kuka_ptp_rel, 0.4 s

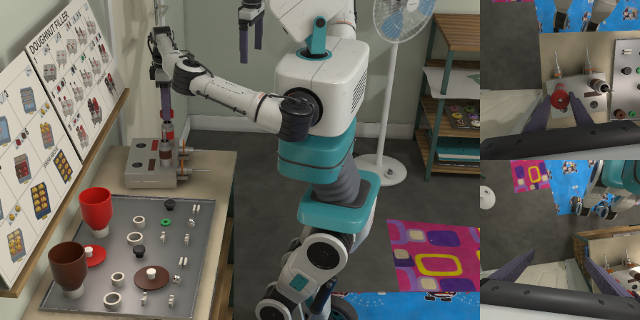R joints -13 130 24 109 -51 84 -150, 382 -336 297, 0 0 -100, 0 100 0, 128. L joints 100 -2 -96 51 102 -92 76, 552 -15 182, -1 0 -100, -40 92 1, 45. Torso joints 355. Base. Camera -351 1618 1128, 31 -79 -52, -93 -37 1

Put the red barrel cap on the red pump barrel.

L: PTP_REL {A1 -0.35, A2 0.14, A3 -0.08, A4 0.34, A5 -0.24, A6 0.32, A7 0.17}
L: GRIP(35.0)
